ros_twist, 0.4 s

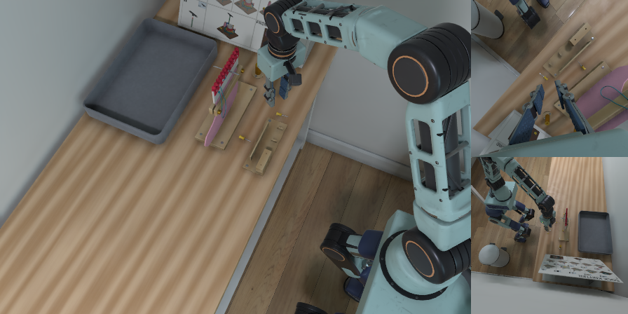R 469 -272 886, 0 0 -100, 50 87 0, 30. Base. Camera 262 346 1825, 22 -39 -89, -90 -44 -3

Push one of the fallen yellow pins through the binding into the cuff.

twist: {linear: {x: -0.007, y: -0.012, z: -0.105}, angular: {x: 0.00, y: 0.01, z: 1.17}}
gripper: {position: 0.030}
cmd_vel: {linear: {x: 0.000, y: 0.000}, angular: {z: 0.000}}
